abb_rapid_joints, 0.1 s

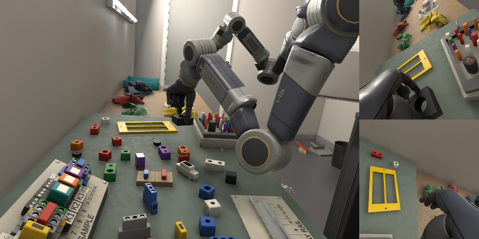R joints 59 59 -66 120 44 -97 38, 459 -229 1074, 0 0 -100, 100 0 0, 96, tips 15 -12 123, 21 106 124, 4 106 125, -13 107 122, -28 104 102. L joints 10 21 -35 108 25 -89 -14, 431 9 963, 0 0 -100, -65 76 0, 32, tips 15 -14 124, 15 -78 125, 6 -45 63, -10 -41 57, -22 -41 52. Torso joints 649. Base. Camera 183 762 1179, 31 -91 -28, -94 -34 8
T_ROB_R: MoveAbsJ [59.3,58.6,-65.5,120.0,44.0,-96.8,37.9], vmax, fine, tool0;
T_ROB_R: g_MoveTo 96.0;
T_ROB_R: Set_thumb [14.9,-12.0,123.1];
T_ROB_R: Set_index [21.1,105.6,124.2];
T_ROB_R: Set_middle [3.9,106.3,125.3];
T_ROB_R: Set_ring [-12.6,106.7,121.6];
T_ROB_R: Set_little [-28.2,104.3,102.2];
T_ROB_L: MoveAbsJ [9.6,21.2,-35.4,108.1,24.8,-88.8,-14.0], vmax, fine, tool0;
T_ROB_L: g_MoveTo 32.3;
T_ROB_L: Set_thumb [15.0,-14.2,124.4];
T_ROB_L: Set_index [15.3,-78.3,125.5];
T_ROB_L: Set_middle [6.2,-44.6,62.8];
T_ROB_L: Set_ring [-10.3,-41.1,56.9];
T_ROB_L: Set_little [-21.8,-41.2,51.7];
Set_torso [649.4];
Set_base [0.0,0.0,0.0];

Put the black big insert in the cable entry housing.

T_ROB_L: MoveAbsJ [3.5,22.0,-38.5,108.3,24.3,-88.4,-11.1], vmax, fine, tool0;
T_ROB_L: g_MoveTo 17.0;
T_ROB_L: Set_thumb [16.2,-37.0,119.6];
T_ROB_L: Set_index [17.4,-56.2,120.8];
T_ROB_L: Set_middle [6.2,-44.7,62.7];
T_ROB_L: Set_ring [-10.2,-42.0,56.1];
T_ROB_L: Set_little [-21.7,-42.0,50.8];
Set_base [-0.2,-0.2,0.0];
